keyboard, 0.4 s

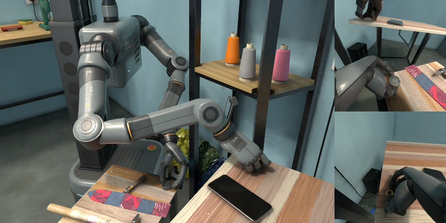R 240 529 673, 36 86 36, 57 11 -82, 13, tips 17 26 107, 26 67 109, 6 44 75, -13 40 67. L -16 649 729, -38 74 -56, -87 -9 48, 17, tips 17 -22 124, 25 -68 125, 6 -44 75, -13 -40 66. Camera 1131, -2 46 89, 100 4 0

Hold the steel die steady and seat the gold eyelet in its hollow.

R> d1 f1 s1 x1 L> x16 thumb 0 -5 -1 index -1 4 -1 middle 0 0 -3 ring 0 0 -3
